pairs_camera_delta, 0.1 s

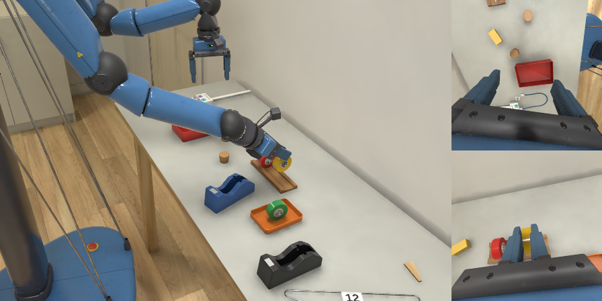R 163 6 1201, 68 31 66, 47 50 -73, 18. L -49 -232 1324, 1 85 53, -98 10 -14, 94. Base. Camera 1578, 2 -83 -56

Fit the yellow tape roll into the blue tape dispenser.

R: position x=-20 y=-17 z=-25 rotation rx=+0.0 ry=-1.5 rz=-0.4 grip=-18 | L: position x=+0 y=+0 z=+0 | base forward=+0 left=+0 turn_left=+0.0
